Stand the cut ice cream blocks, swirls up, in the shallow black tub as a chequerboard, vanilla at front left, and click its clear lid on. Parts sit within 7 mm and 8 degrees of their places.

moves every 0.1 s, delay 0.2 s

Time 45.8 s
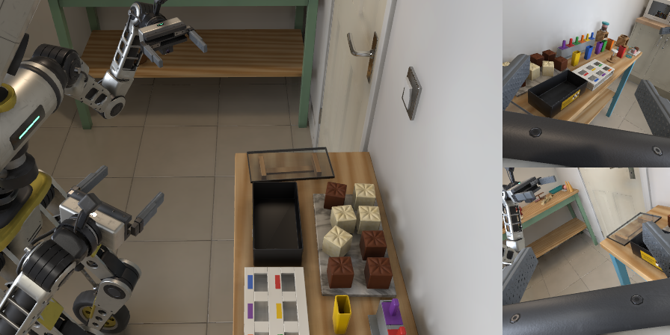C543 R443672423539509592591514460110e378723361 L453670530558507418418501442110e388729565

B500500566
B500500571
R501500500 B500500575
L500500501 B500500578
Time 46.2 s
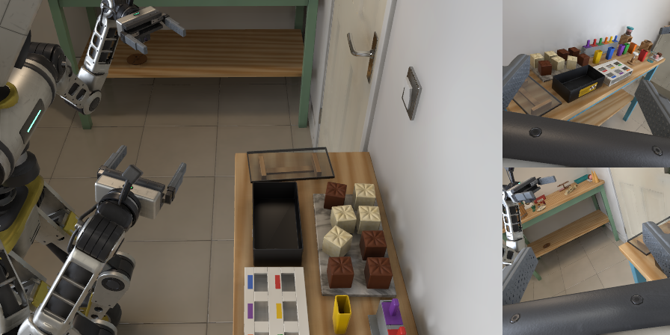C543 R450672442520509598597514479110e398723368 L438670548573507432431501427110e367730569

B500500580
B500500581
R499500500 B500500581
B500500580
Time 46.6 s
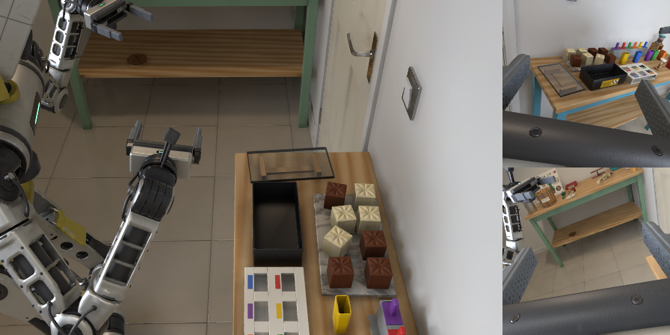C543 R454672466495509600599514503110e421723382 L416670566587507451451501413110e342729569

R500500500 B500500578
B500500576
B500500573
B500500569
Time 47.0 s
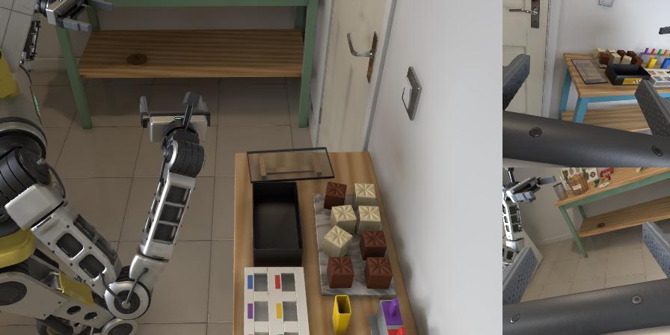C543 R451672490472509595595514527110e440723400 L390670578596507474474501404110e318729563

B500500563
B500500558
L501500500 B500500552
B500500545
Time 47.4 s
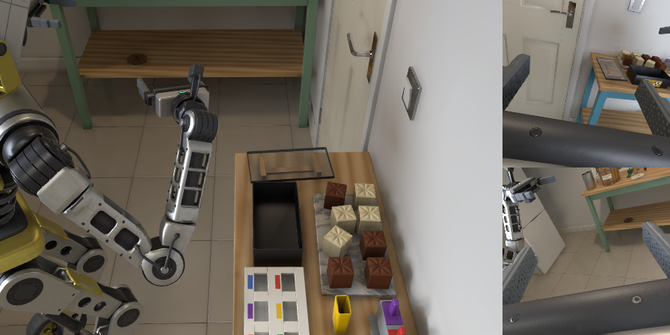C543 R444672510452509587587514547110e451723418 L365670583600507495495501400110e300729554

R500500499 B500500537
L501500499 B500500529
B500500521
B500500513
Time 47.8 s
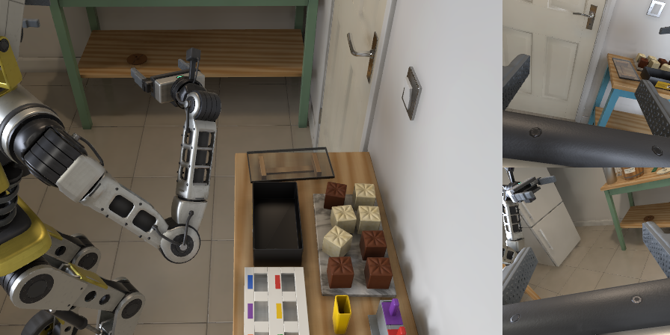C543 R439672518443509582582514555110e456723430 L354670584600507505505501400110e290729547

R501500499 L501500500
hold
hold
hold
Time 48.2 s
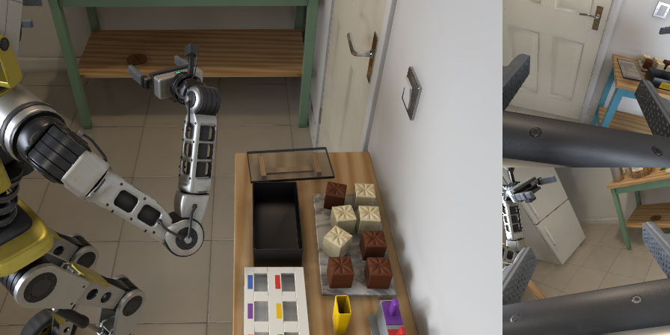C543 R438672520441509581581514557110e457723432 L352670583599507507507501400110e288730545

R502501500500501500460
R513506502497505501460
R526512504494510502460
R536517504492513502486
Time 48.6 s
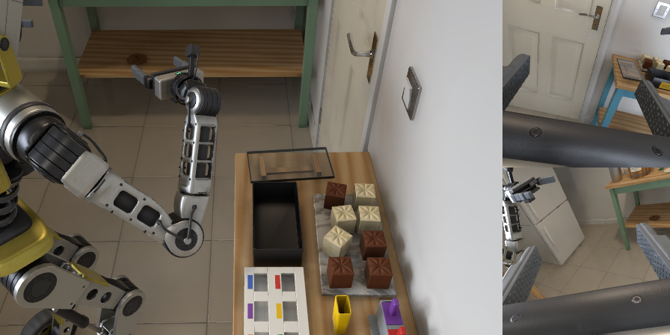C543 R440673520444510582583515554071e457723431 L352670584599507507507501400110e288729545

R541520502491515503500
R543521499490516503500
R544521497490517503500
R544521494491517503500
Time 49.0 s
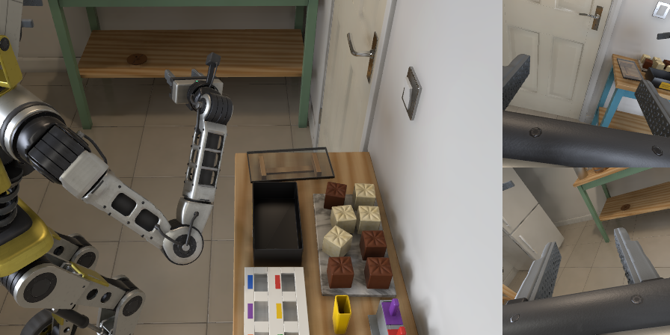C543 R460683521465521591592526529057e458721423 L352670584599507507507501400110e288729545

R543521491491516503500e499495484
R542521488490516503500e499495485
R542521486490517503500
R542521483490517503500
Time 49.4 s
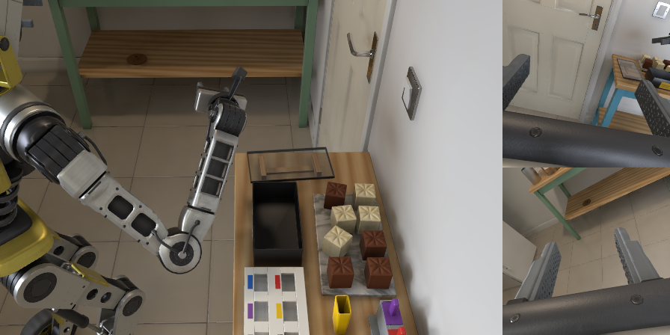C543 R477691517484531594595532505057e458718416 L352670584599507507507501400110e288729545

R541521480491517503500
R540521477491516503500
R539520475491516503500
R538520472491517502500
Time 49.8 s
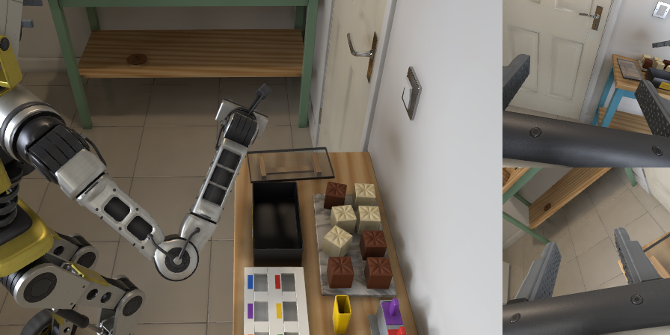C543 R495700508506544590590536477057e457714409 L352670584599507507507501400110e288729545

R537519470491517502500e497494487
R535519468491517502500e498494489
R534519465490517503500e498493488
R533517462491517502500
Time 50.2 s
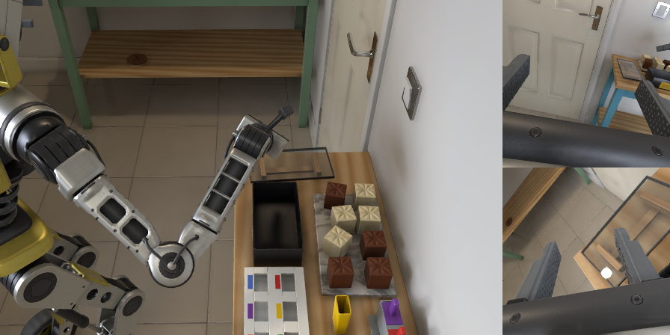C543 R513710493528558577578533447057e456711403 L352670584599507507507501400110e288730545

R531517461491517502500
R529517459491517502500
R528516457491517501500
R526516455491517501500
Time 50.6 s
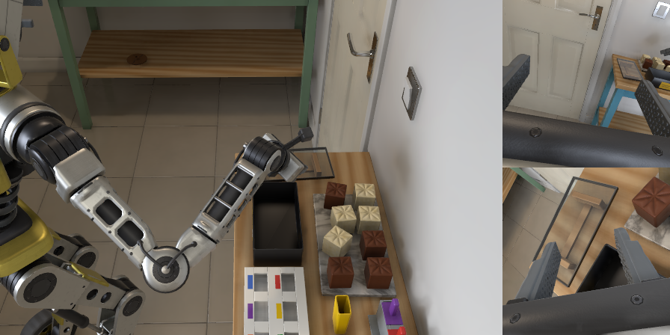C543 R525716477541567561562528427057e454708397 L352670584599507507507501400110e288730545

R524515454492518501500
R523514452492518501500
R521514451491517501500
R518513450491517500500
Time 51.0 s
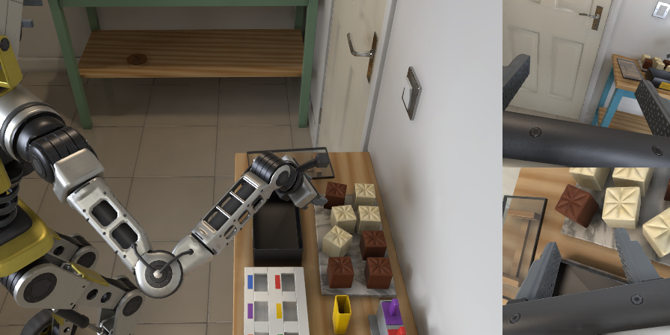C543 R535723456553575540540519410057e452707393 L352670584599507507507501400110e288730545

R517512449491517500500
R514511449492517500500
R512508452492516499500
R508506463494513499500
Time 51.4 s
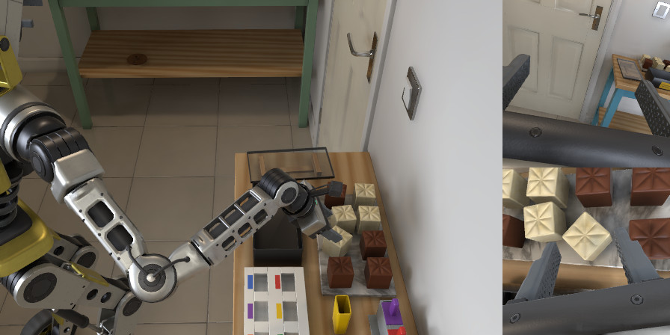C543 R543728434560578515516507401057e450706390 L352670584599507507507501400110e288730545

R505503476496508499500
R502502488498504500500
R501501496499501500500
R500500500
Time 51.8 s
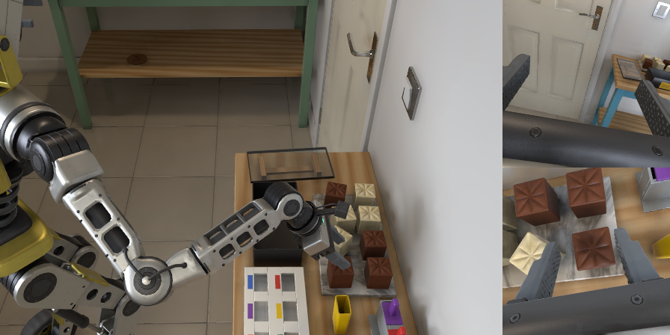C543 R545730422562579502502500400057e449706389 L352670583599507507507501400110e288730545

hold
R500502501
R502510501
R505519502
R504521502
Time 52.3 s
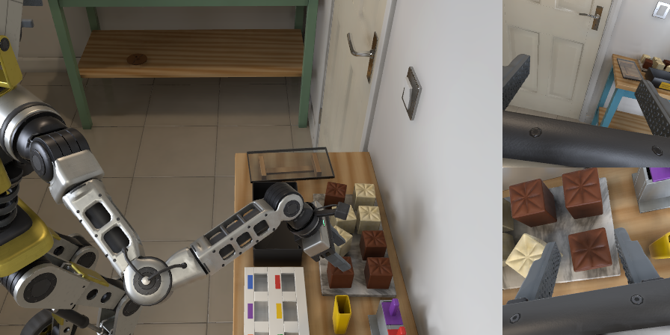C543 R545732422562578502502500400057e449706389 L352670584599507507507501400110e288730545

R502517501500500500497
R501510500
R500505500
R500502500500500500497
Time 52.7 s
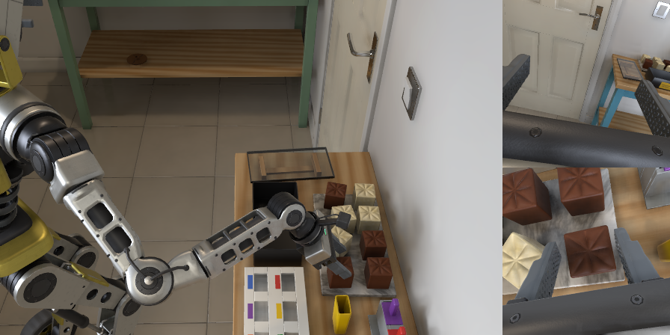C543 R546739423562579501502500400054e448708390 L352670584599507507507501400110e288730545

hold
R500499500500500500497
R500499500
R500499500500500500497
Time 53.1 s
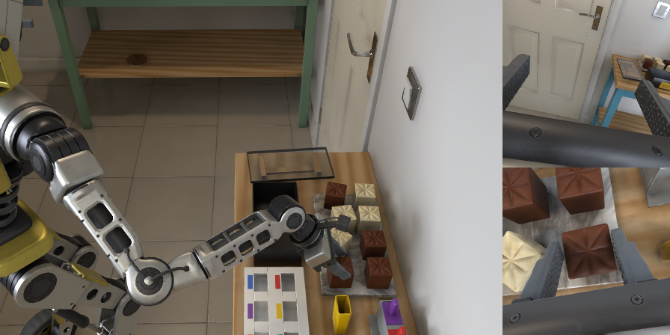C543 R546740423562579501502500400049e448708391 L352670584599507507507501400110e288730545

hold
R500500500500500500497
R500500500500500500497
hold
R500497500
R500482500
R498466502
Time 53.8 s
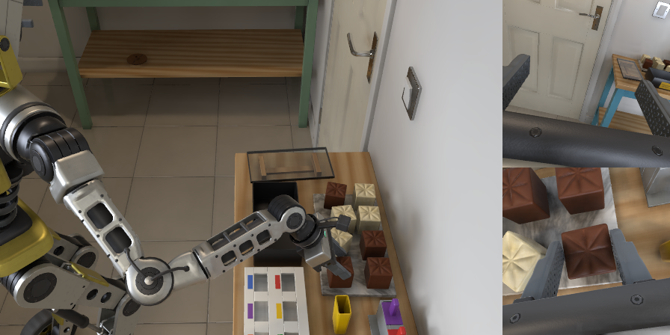C543 R546740423562579501502500400049e449708390 L352670583599507507507501400110e288730545

R491459510
R482461519
R473474529
R466489536e499505503
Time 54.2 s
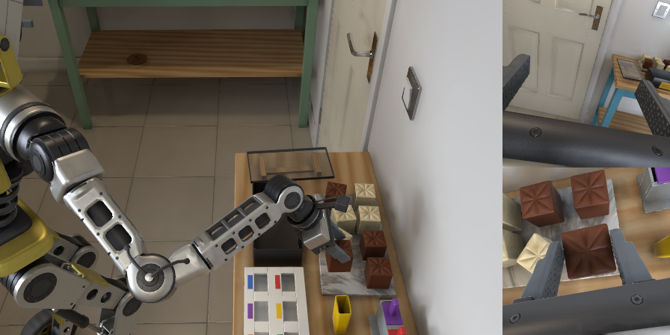C543 R541722429562579501502500400049e451703389 L352670583599507507507501400110e288730545

R463497539500501500500
R462500541
R462501541500501500500
R463501541
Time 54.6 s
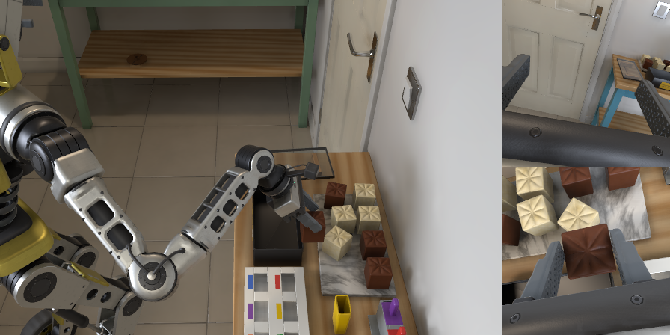C543 R527721444562578501501500400049e451704391 L352670583599507507507501400110e288729545

R463502541e517483508
R464505539501501500500e519483511
R471508531e516490513
R480509523e511495511
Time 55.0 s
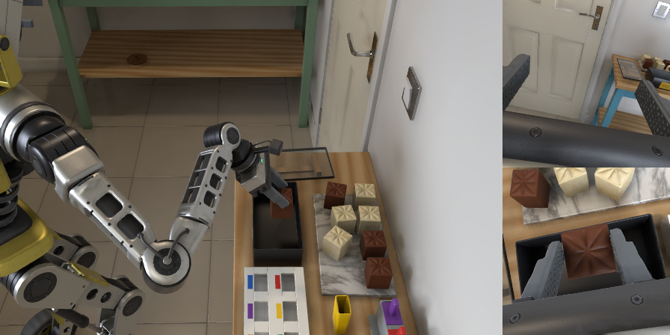C543 R511722461562578500500500400049e458699395 L352670583599507507507501400110e288730545

R489506512e506496507
R496502504
hold
hold
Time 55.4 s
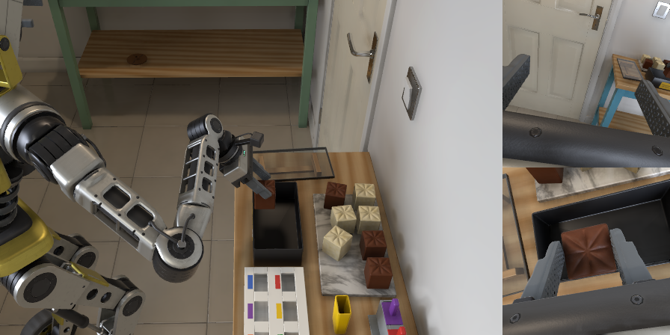C543 R505724468562578500500500400049e461698398 L352670584599507507507501400110e288730545

R503506500501499500500
R504514500
R503522500501499501500
R501528501
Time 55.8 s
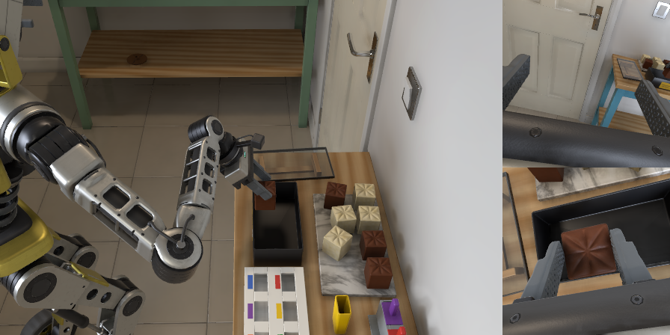C543 R506727468562578501500501400049e460698397 L352670583599507507507501400110e288730545

R500530500
R500528500
R499521500
R499514500
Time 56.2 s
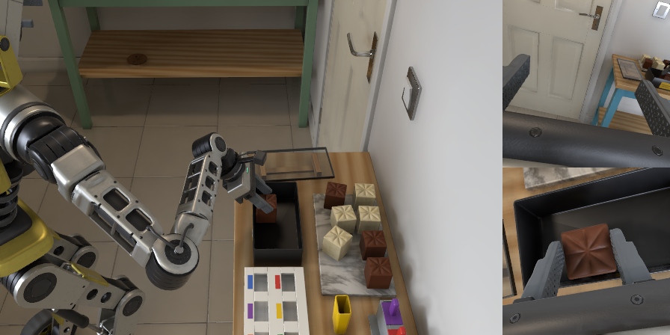C543 R507739468562579502501502400049e458702396 L352670584599507507507501400110e288730545

R500507500
R500504500500500500508
hold
hold
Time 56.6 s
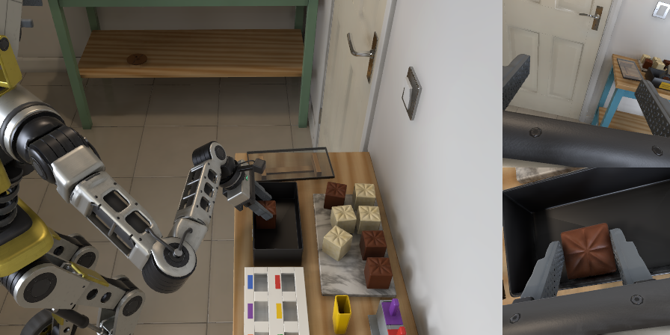C543 R507743468562578502501502400049e457703396 L352670584599507507507501400110e288730545

hold
hold
R500501499500500501510
R500501499500500501504
R500492500500500500497
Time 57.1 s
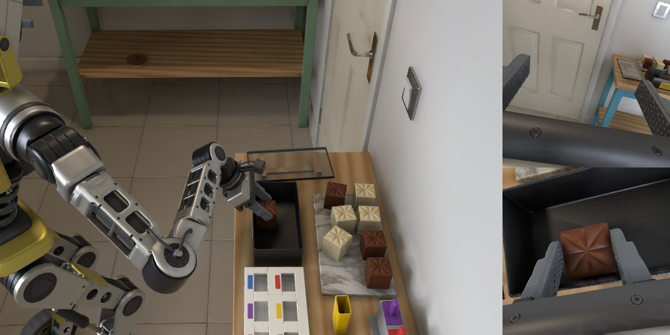C543 R506743468562579502501502400059e457703396 L352670584599507507507501400110e288730545

R501478500
R510470499
R525471497499499500500
R538479495499497500500
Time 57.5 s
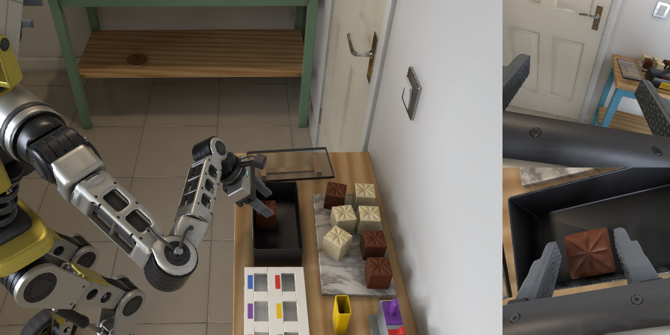C543 R508735467562579502501502400056e459700396 L352670584599507507507501400110e288730545

R545489494500496499500
R547496494500495499500
R548499494500495499500
R548500494499496499500
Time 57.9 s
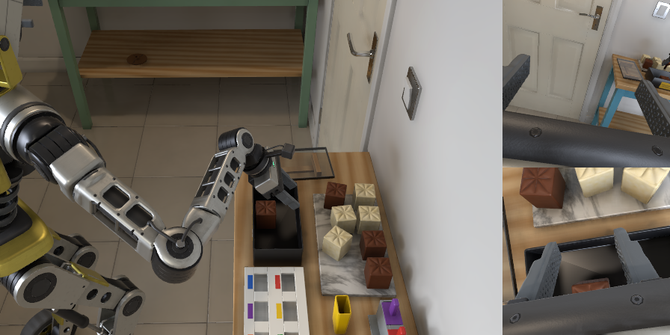C543 R527729465562578505507501400056e461696398 L352670583599507507507501400110e288730545

R547501494499495499500
R541502495500496499500
R531503496500498499500
R519503498
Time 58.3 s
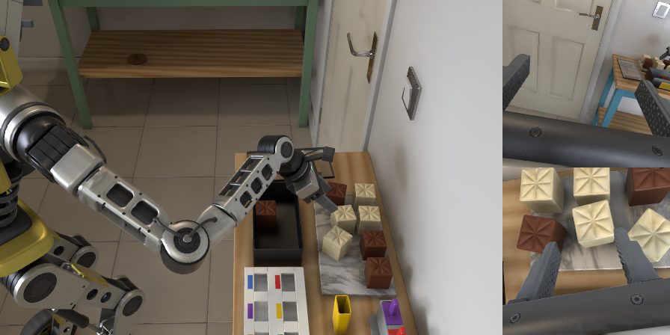C543 R547730462562578508513500401056e465698404 L352670584599507507507501400110e288730545

hold
R501501500
hold
hold
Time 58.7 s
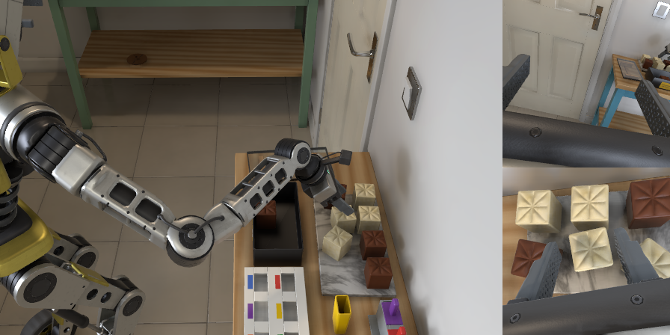C543 R552730461563578509514500401056e466699407 L352670583599507507507501400110e288730545

R504510501
R506519501500499500500
R505521501
R502517500500500500497
R501511500
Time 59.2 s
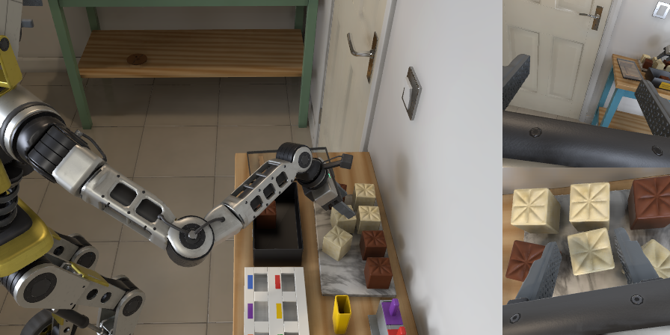C543 R553736462562578509515500401056e465702409 L352670584599507507507501400110e288730545

R500506500500500500497
R500502500500500500497
R500500500500500500497
R500500500500500500497
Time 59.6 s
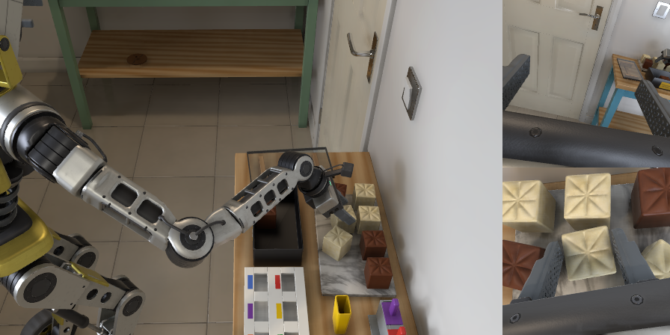C543 R554740461562578509515500401050e465703409 L352670584599507507507501400110e288730545

hold
R500500500500500500497
R500500500500500500497
R500500500500500500497
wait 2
R499485500
R498470501
R491461504
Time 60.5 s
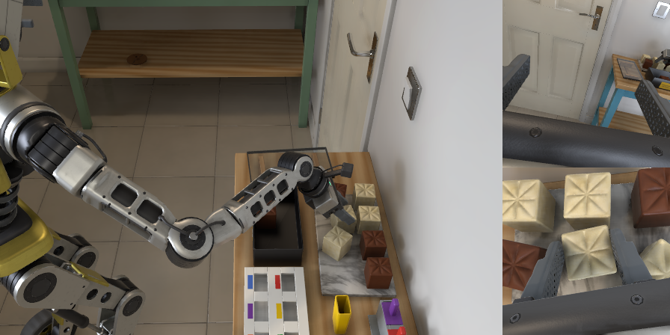C543 R554739461562578509515500401049e465702409 L352670584599507507507501400110e288730545

R481462507500501500500
R469471512500503500500
R461482515500504500500
R457493516500504500500
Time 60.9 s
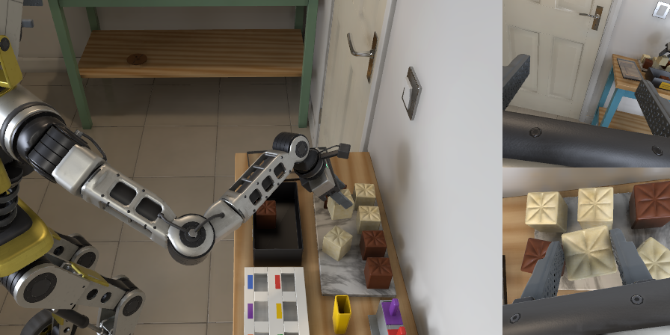C543 R548723464563577508513500401049e466697406 L352670583599507507507501400110e288730545

R456499516500504500500
R455501517500504500500
R455502518500504500500
R456504518500504501500e502506509
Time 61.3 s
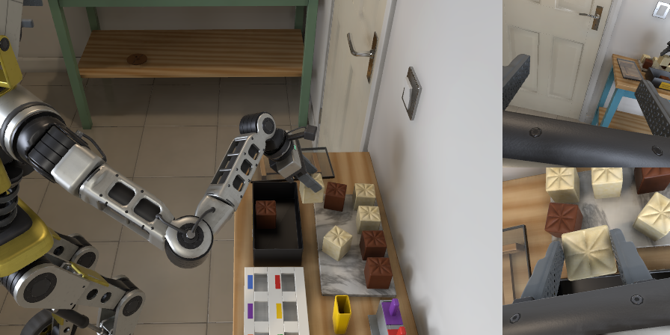C543 R529720471563577505507500400049e465699406 L352670583599507507507501400110e288730545

R458505517500504501500e506496509
R467507513e505495505
R478508509501501500500e503497504
R489506505e501500502
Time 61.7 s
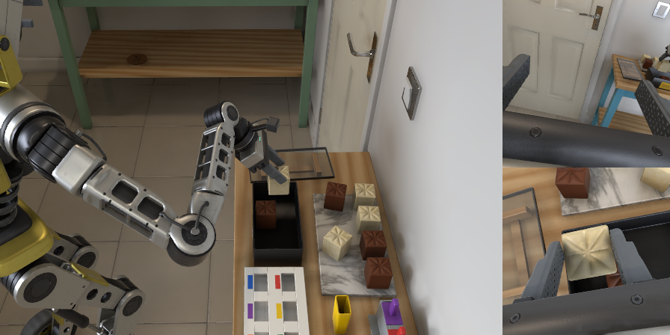C543 R510722479563577501502500400049e467699409 L352670584599507507507501400110e288729545

R496502502e501498501
Re500499500
hold
hold
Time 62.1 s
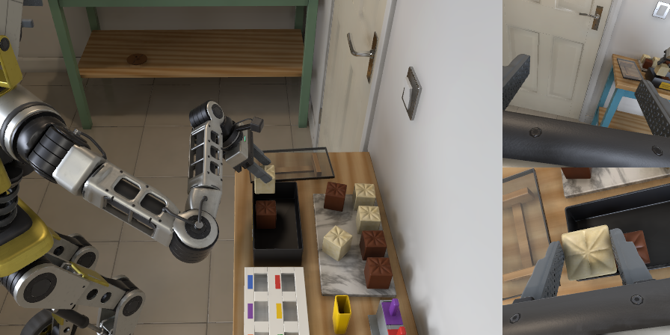C543 R506724481564577501501500400049e467698410 L352670584599507507507501400110e288729545

R501509500499500501500
R502518500
R501525500
R500528500
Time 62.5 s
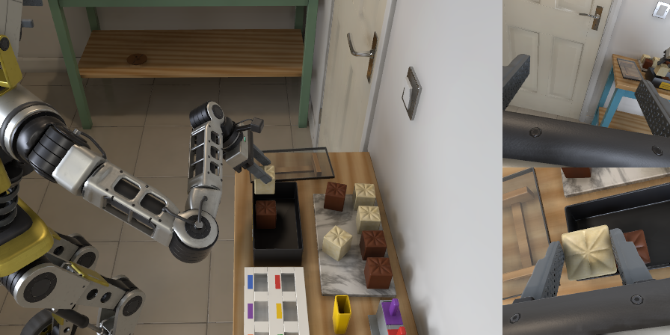C543 R506726481563578501501500400049e467699410 L352670584599507507507501400110e288729545

R500523500
R500515500
R499507499
hold
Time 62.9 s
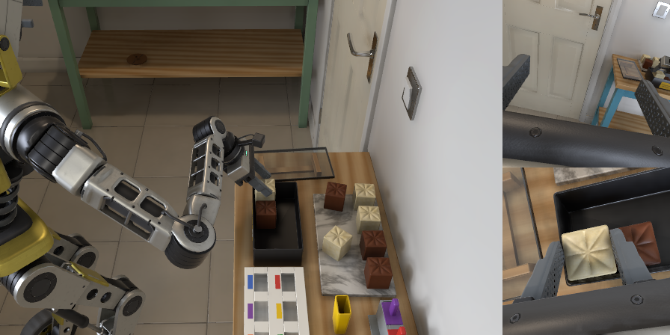C543 R507737481563578500501500400049e465702409 L352670584599507507507501400110e288729545

R500500500
hold
R500500500500500500504
hold
